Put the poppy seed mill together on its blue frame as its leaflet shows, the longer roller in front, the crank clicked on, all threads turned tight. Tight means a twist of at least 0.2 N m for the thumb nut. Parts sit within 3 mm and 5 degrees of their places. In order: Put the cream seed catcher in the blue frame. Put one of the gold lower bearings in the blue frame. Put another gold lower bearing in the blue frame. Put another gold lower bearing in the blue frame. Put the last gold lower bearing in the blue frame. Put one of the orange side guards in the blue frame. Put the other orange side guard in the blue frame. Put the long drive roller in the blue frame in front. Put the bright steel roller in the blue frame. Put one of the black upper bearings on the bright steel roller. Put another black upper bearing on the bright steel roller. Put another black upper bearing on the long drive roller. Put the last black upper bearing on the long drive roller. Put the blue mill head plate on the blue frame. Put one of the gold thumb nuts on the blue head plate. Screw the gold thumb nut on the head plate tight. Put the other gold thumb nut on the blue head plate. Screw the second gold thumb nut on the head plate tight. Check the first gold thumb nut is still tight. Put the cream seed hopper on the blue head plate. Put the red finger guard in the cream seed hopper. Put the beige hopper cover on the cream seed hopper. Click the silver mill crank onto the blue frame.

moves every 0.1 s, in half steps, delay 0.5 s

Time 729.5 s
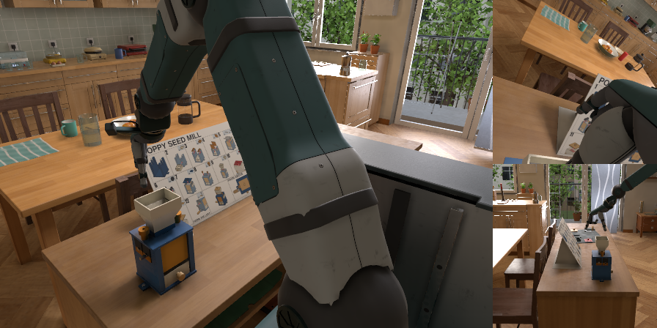C525 R437594440489599495462500593071t515488623i516603625m506544574e497496352

B441500500
B438500500
B435500501
B432500501
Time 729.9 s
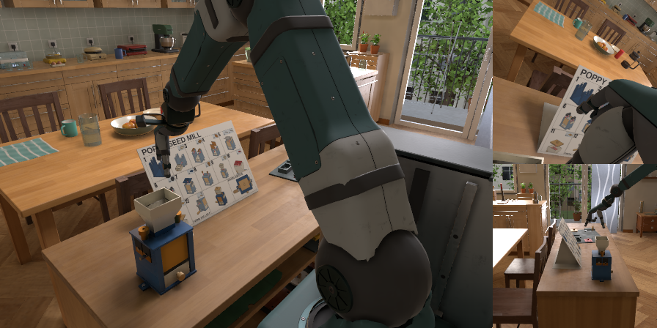C525 R449594453489599495462500593071t515488623i516603625m506544574e508496366

R500500500 B430500501
B429500501
B428500501
B428500500
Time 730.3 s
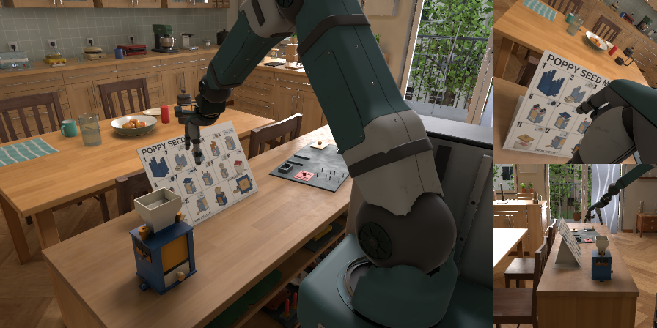C525 R466594472489599495462500593071t515488623i516603625m506544574e525496385

B427500500
B427500501
B428500501
B430500501
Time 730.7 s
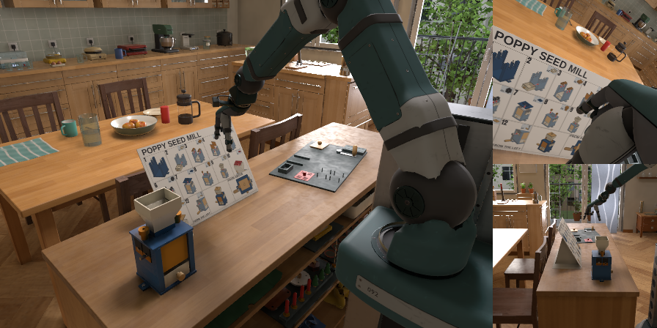C525 R486594495489599495462500592071t515488623i516603625m506544574e545496408

B432500500
B434500500
B437500501
B440500501
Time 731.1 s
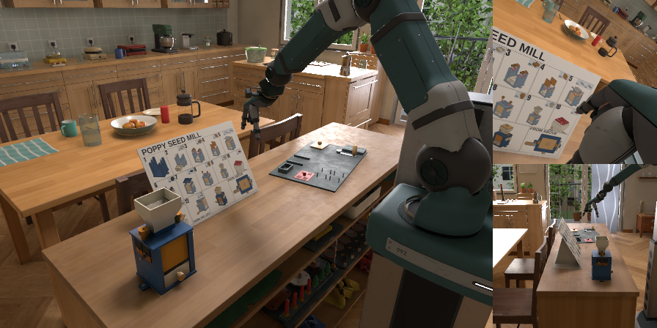C525 R507594519489599495462500592071t515488623i516603625m506544574e566496432

B444500500
B448500500
B452500501
B457500501
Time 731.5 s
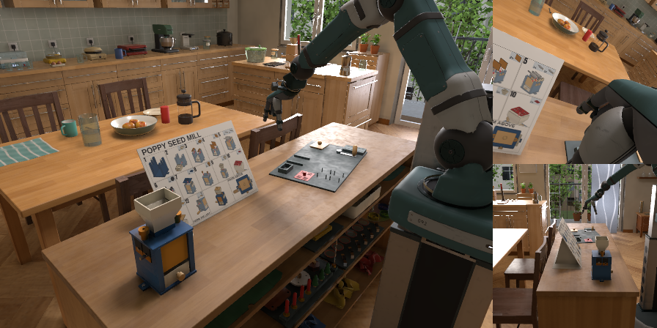C525 R526594542489599495462500592071t515488623i516603625m506544574e586496455

B462500500
B467500500
B473500500
B478500500
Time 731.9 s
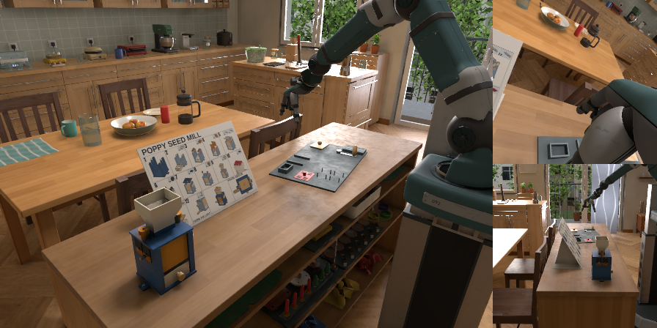C525 R543594561489599495461500592071t515488623i516603625m506544574e603496474

B484500500
B490500500
hold
hold
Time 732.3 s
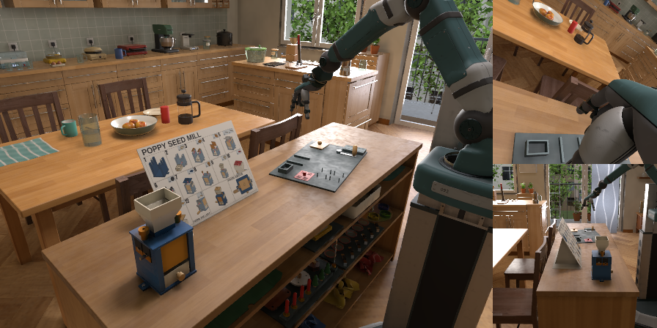C525 R554594574489599495461500592071t515488623i516603625m506544574e614496487

hold
hold
hold
R500528500t500510502i500489501
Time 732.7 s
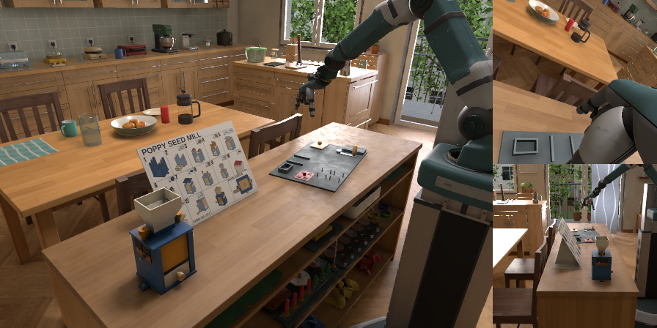C525 R559594580489599495461500592071t515488623i516603625m506544574e619496493

R500560500t500512502i500488501
R502592502t500514501i500489500
R502612502t500510499i500491499
R502626500t500509499i500490499
